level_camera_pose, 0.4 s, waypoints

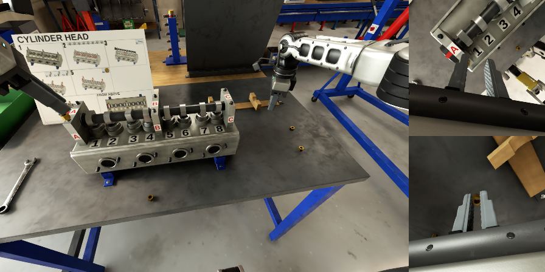R 249 373 517, 0 100 1, 29 -1 96, 12. L -286 195 277, 24 95 22, 67 0 -74, 26. Base. Head -9 46. Camera 433, 0 72 69, 100 0 0
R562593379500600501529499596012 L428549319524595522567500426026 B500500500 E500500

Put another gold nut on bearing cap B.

R532578381500600500488500599000 L451559305518598508539500408032
